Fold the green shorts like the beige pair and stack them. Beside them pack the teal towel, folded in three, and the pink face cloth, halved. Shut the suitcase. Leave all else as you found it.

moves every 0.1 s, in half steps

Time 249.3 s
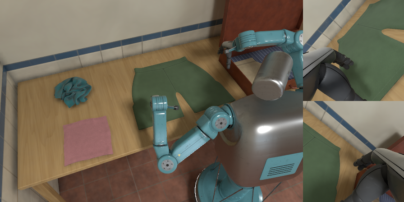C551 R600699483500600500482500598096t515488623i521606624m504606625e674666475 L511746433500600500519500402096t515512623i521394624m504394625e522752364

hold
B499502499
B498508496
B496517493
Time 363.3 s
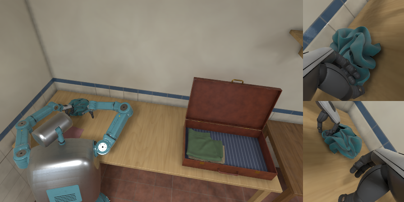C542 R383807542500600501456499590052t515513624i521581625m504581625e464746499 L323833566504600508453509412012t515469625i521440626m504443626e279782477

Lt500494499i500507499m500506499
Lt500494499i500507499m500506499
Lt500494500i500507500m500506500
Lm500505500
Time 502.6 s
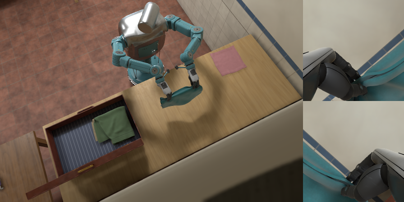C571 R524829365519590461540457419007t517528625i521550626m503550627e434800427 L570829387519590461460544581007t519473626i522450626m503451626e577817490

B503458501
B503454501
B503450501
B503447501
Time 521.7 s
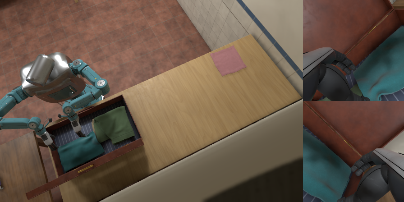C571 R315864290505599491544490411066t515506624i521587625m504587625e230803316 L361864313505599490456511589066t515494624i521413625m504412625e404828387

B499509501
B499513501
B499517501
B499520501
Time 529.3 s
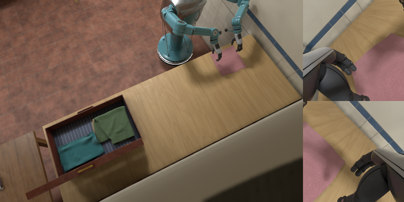C571 R629877480501600496544496410062t515509624i521585625m504585625e545810501 L673877502502600496456504590062t515491624i521415625m504414625e689837594

R545538489502506500500 L549538475502506500500
R543542489502506500500 L547540475502506500500
R541544488502506500500 L543546478502506500500
R537546490502506500500e542552501 L536548482502506500500
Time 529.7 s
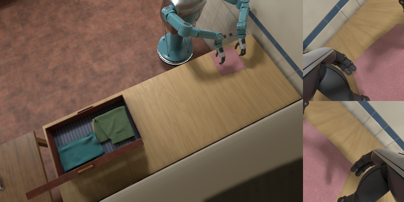C571 R639886478500600498540498408062t515509624i521585625m504585625e556817502 L683886497501600498460502592062t515491624i521415625m504414625e688841593

R529548493502506500500 L530548485502506502500
R519548494 L519546488
R514542498 L513542493
R508534499 L506534499
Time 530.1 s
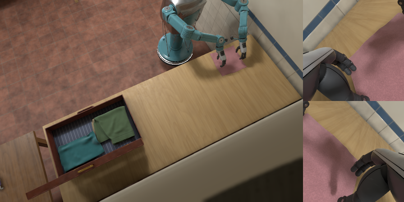C571 R643896477500600499538499407062t515509624i521585625m504585625e562825502 L687896495500600499462501593062t515491624i521415625m504414625e686846591

R504526498 L502526498
R500520498 L502520500
R500516500 L500516500
R500514500 L500512500
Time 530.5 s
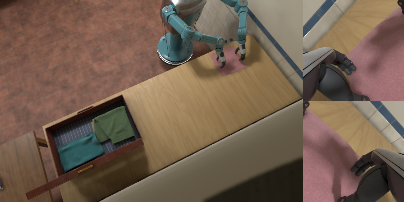C571 R643900477500600499538499408062t515509624i521585625m504585625e563828502 L687900495500600499462501593062t515491624i521415625m504414625e686849591

R500512500 L500512500
R500508500 L500510500
R500506500 L500508500
R500506500 L500506500
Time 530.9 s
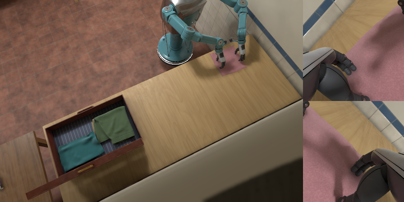C571 R643901477500600499538499407062t515509624i521585625m504585625e564829502 L687901495500600499462501593062t515492624i521415625m504414625e686850591

hold
L500504500
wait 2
Rt500505500i500495500m500495500 Lt500495500i500506500m500505500
R500504500
Ri500495500m500495500 L500506500t500495500i500506500m500505500
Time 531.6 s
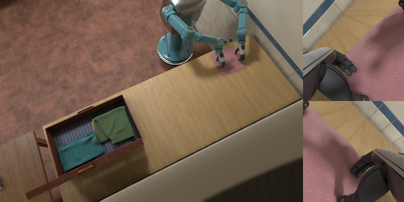C571 R643902477500600499538499407055t515511624i521581625m504581625e564830502 L687902495500600499462501593055t515489624i521420625m504418625e686850591

Rt500505500i500495500m500495500 Lt500495500i500505500m500505500
Ri500495500m500495500 Lt500495500i500504500m500505500
Rt500504500i500495500m500495500 Li500505500m500505500
Rt500504500i500495500m500495500 Lt500495500m500505500
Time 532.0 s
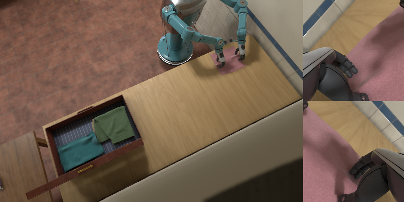C571 R643902477500600499538499408048t515514624i521577625m504576625e564830502 L687902495500600499462501593048t515486624i521424625m504423625e686850591

Rt500505500i500495500m500495500 Li500504500m500504500
Ri500495500m500495500 Lt500495500i500504500m500504500
Rt500505500i500495500m500495500 Lt500495500i500504500m500504500
Rt500505500i500495500m500495500 Lt500495500i500504500m500504500
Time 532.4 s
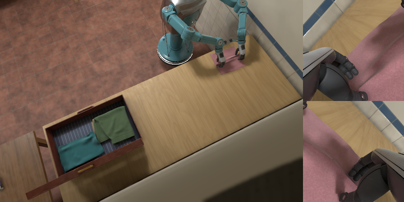C571 R643902477500600499538499408037t515518625i521570625m504570625e564830502 L687902495500600499462501593039t515483624i521429625m504428625e686850591

Rt500505500i500495500m500495500 Lt500495500i500504500m500504500
Rt500505500i500495500m500495500 Lt500495500i500504500m500504500
Rt500506500i500495500m500495500 Lt500495500i500504500m500504500
Rt500506500i500494500m500495500 Lt500495500i500504500m500504500
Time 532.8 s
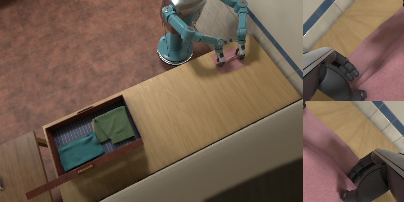C571 R643902477500600499538499408028t515521625i521565626m504564625e564830502 L687902495500600499462501593031t515479625i521433625m504432625e686850591

Rt500506500i500494500m500495500 Lt500494500i500504501m500504501
Rt500507500i500494500m500495500 Lt500494500i500504501m500504501
Rt500507500i500494500m500494500 Lt500494500i500505500m500505500
Rt500507500i500493500m500494500 Lt500494500i500507500m500506500
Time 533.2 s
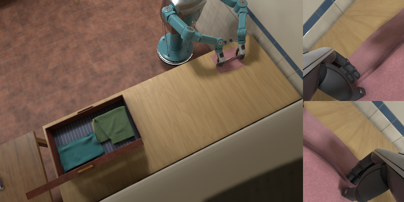C571 R643902477501600499538499408015t515528625i521557626m504558626e564830502 L687901495500600498462502593020t515473625i521439626m504438625e686850591

Rt500508499i500493499m500494499 Lt500494500i500507500m500506500
Rt501508499i500492499m500494499 Lt500494500i500507500m500505500
Rt500508499i500493498m500494499 Lt500493500i500508499m500506500
Rt500502499i500493498m500494499 Lt500493500i500508499m500506500
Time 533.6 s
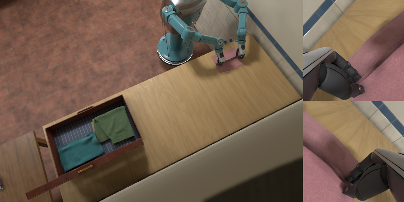C571 R643902477501600499538499408006t515532625i521552626m504552626e564830502 L687901495500600498462502593008t515469625i521447626m504444626e686850591

Ri500497499m500494499 Lt500492499i500508498m500506500
Rt501510498i499494498m500498499 Lt500496499m500507499
Rt502523493i498486494m500495496 Lt500494498i500504499m500503499
Rt504534486i498479490m501491494 Lt502480494i498511496m501506497
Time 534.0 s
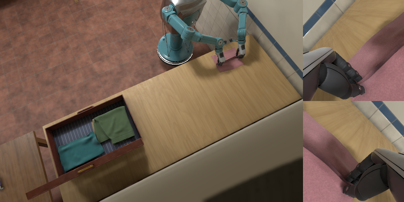C571 R643902477501600499538499408003t515533625i520551626m504551625e564830502 L687901495500600498462502593006t515469626i522449626m504447626e686850591

Rt504536484i498476488m501489494 Lt503468488i497519492m501509495
Lt505459482i497524488m501512493
Li497524488
Rt504536484i497476488m501489494
hold
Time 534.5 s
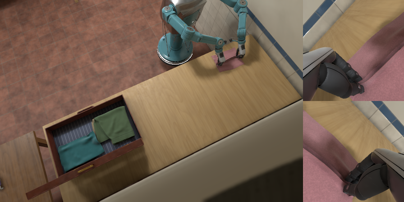C571 R643902477501600499538499408002t515534625i521551626m504550625e564830502 L687901495500600498462502593003t515467626i521450625m504448626e686850591

Lm501512493
Rt504536483
hold
Li497524487m504511494
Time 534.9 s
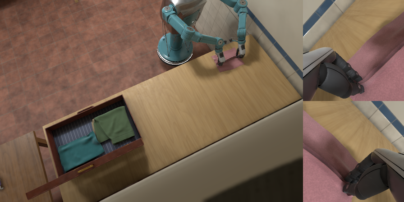C571 R643901477501600499538499407001t516534625i522551626m507550625e564830502 L687901495500600498462501593003t515467626i521450625m501449625e686850591

hold
hold
hold
hold
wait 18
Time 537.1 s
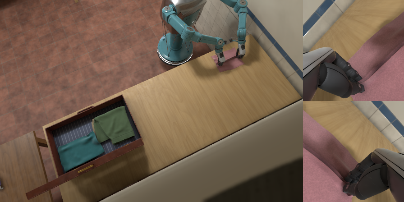C571 R643901477501600499538499407001t516534625i522551626m507550625e564830502 L687901495500600499462501593003t516467626i521449626m509449625e686850591

Rt503531487i497481491m497491495 Lt503466485i497521490m496509495
Rt500510496i499504500m497506499 Lt501488495i500499499m496494499
Rt499484500i500525501m498523501 Lt499516499i500475501m498474501
Rt500474500i500531500m500533500 Lt499526500i500468500m499472501
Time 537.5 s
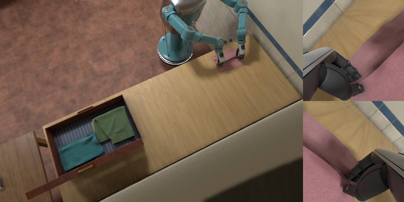C571 R643902477501600499538499408020t515529624i522564627m504564626e564830502 L687902495500600498462501593020t515471624i522438626m505434626e686850591

R500504498t500470499i499526498m500531499 Lt500529499i499472499m499475500
Rt500476498i499523496m500522498 Lt500523498i498476496m499479498
Rt500484497i499515496m500513497 Lt500515497i498484496m500484497
Ri500505499m500503499 Lt500510498i499489497m500489498
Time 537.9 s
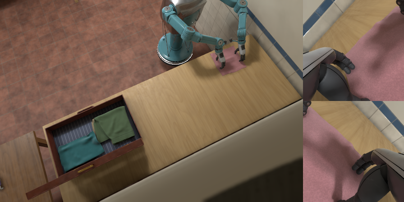C571 R643902477500600499538499407076t515501623i521592623m504592623e564830502 L687902495500600499462501593074t515497623i520407623m504409623e686850591

Rt500504501i500492502m500498501 Lt500504500i500500501m500496500
Rt500519502i500483502m500492502 L500502500t501487502i501514503m500506502
Rt501532499i500478500m500489501 Lt501473500i501523501m500512501
Rt502534495i500479497m500488499 Lt502462495i500527498m500515499
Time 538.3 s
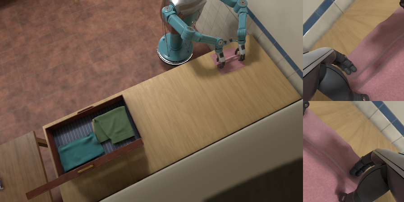C571 R643902477500600499538499407040t516523624i521572625m504582625e564830502 L687902495500600499462501593047t516482624i521423625m504416624e686850591

Rt501522496m500489499 Li500520497m500513499
Rt500507499i500493499m500490499 Lt501486496i500512498m500511499
R500500500t499497502i500498501m500493500 Lt500501501i500505500m500508500
Rt499494502m500496501 Lt499506503i500501501m500505501
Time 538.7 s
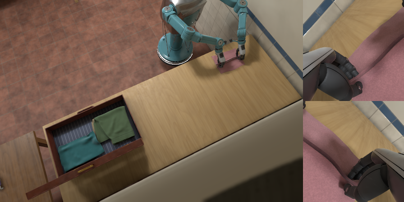C571 R643902477500600499538499407017t516535621i521563623m504572624e564830502 L687902495500600499462501593015t517463620i521437623m504429623e686850591

Ri500500501m500497501 Lt499508503i500499501
Rt500496501 Li500499501m500502501
Rt500496501i500501501 Lt499505501
Rt500496501 Lt499504501i500499501
hold
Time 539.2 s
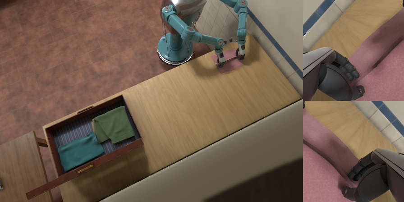C571 R643902477500600499538499407022t516529623i521563625m504569625e564830502 L687902495500600498462501593021t516470623i521437624m504432624e686850591

Rt500497501 Lt500503501i500498501m500500501
hold
Ri501501501
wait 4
Lt500502501
hold
hold
Lm500501500
L500504502t500501500
R500500500
L500502500
hold
hold
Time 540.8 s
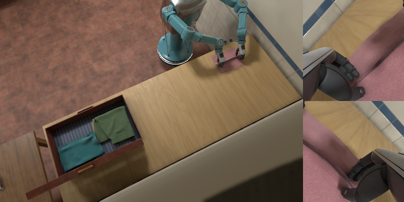C571 R643902477500600499538499407025t515527624i521564626m504569625e564830502 L687901495500600499462501593024t515473624i521435625m504433625e686850591

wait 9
L500500500
hold
hold
hold
hold
hold
Rt500497501i500502500m500501501 Lt500503501i501498501m500498501
Rt500489501i500512501m500509501 Lt500511501i501488501m500490501
Rt500480501i500522501m500518501 Lt500520501i500479501m500482501
Rt500479500i500523500m500518500 Lt500520500i500478500m500480500
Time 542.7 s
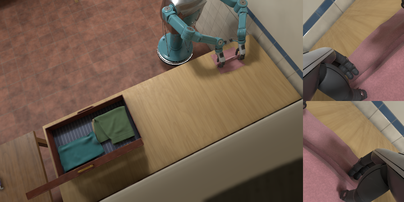C571 R643902477500600499538499407044t515518625i521575627m504578626e564829502 L687901495500600499462501593044t515483625i521424626m504423626e686850591

Rt500482499i500518498m500515499 Lt500517499i500482499m500483499
Rt500488499i499512498m500510499 Lt500512498i500488498m500488498
Rt500491499i499505499m500503500 Lt500508498
Ri500499500 Lt500505499i500501500m500496499
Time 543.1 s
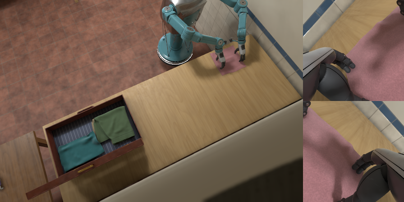C571 R643902477500600499538499407078t515500624i521594625m504593625e564829502 L687901495500600499462501593079t515500624i521405625m504406624e686850591

Rt500499500m500501500 Lt500500501
Rt500510501i500493501m500498500 Lt500492501i500506501m500503501
Rt500517501i500490501m500495500 Lt500485501i500508501m500506501
Rt501520500i500489501m500494500 Lt501479500i499512501m500508501
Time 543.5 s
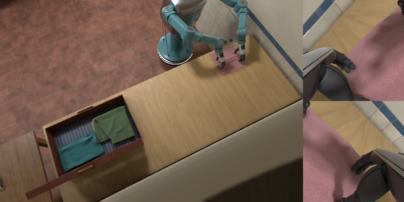C571 R643902477500600499538499407068t515506625i521587626m504591625e564829502 L687901495500600499462501593070t515494624i521411626m504408625e686850591

Ri500492500m500495500 Li500510500m500507500
Rt500507499i500495499m500494500 Lt500492499m500506500
Rt500504499i500495499m500493500 Lt500496499i500505499m500507500
Rt500501500m500493500 Lt500499499m500507500
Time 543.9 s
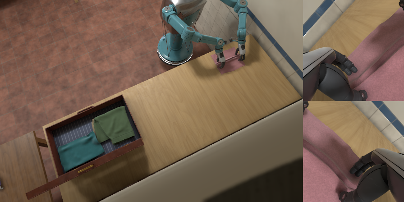C571 R643902477500600499538499407047t516519624i521578625m504583625e564829502 L687901495500600499462501593046t516480624i521421626m504416625e686850591

Ri500497500
Rm500497500 Lt500501500i500502500m500504500
Rt499500500m500497500 Li500501500
Ri500499500
hold
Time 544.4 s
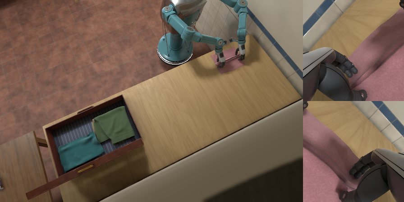C571 R643902477500600499538499407042t516520624i521576625m504577625e564829502 L687901495500600499462501593042t516480624i521424625m504422625e686850591

Ri500499500 Lt499501501
hold
Rm500499500
Lm500501500
Rt500498500i500501500m500501500 Lt500502500i500499500m500499500
Rt500490501i500509501m500509501 L500504500t500511501i500491501m500492501
R500504500t500481500i500518500m500517500 Lt500519500i500483500m500484500
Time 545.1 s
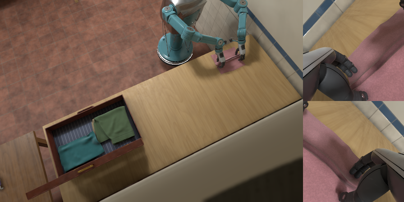C571 R643902477500600499538499407051t515515625i521580626m504581626e564829502 L687901495500600499462501593052t515485625i521419626m504418626e686850591

Rt500480500i500519500m500518500 Lt500520500i500482500m500483500
Rt500483499i500514499m500515499 Lt500517499i500487499m500486499
Rt500488498i500506499m500510499 Lt500512498i500495499m500491499
Rt500491498i500501500 Lt500508499i500499500
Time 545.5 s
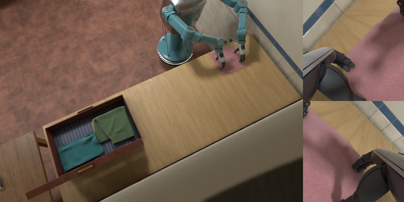C571 R643902477500600499538499407085t515497624i521597625m504598625e564830502 L687902495500600499462501593085t515503625i521403625m504403625e686850591

Lt500506499
hold
Rt500499500 Lt500501500i500501500m500499501
Rm499500500 Lt500493501i500504500m500503501
Rt500501501 Lt500487502i500507501m500505501
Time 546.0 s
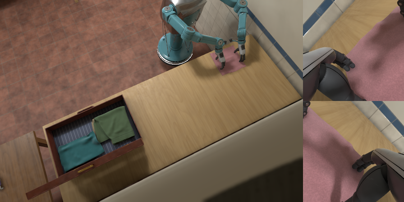C571 R643902477500600499538499407090t515493623i521597625m504599625e564830502 L687902495500600499462501593087t515505624i521405626m504401625e686850591

Rt500502501m500499501 Lt501483502i500509501m500507500
Rt500502501m500499501 L502504500t501488501
Rt500505501i500498500m500498501 Lt500495500i500502500
Rt500510501i500495500m500496500 Lt500500499
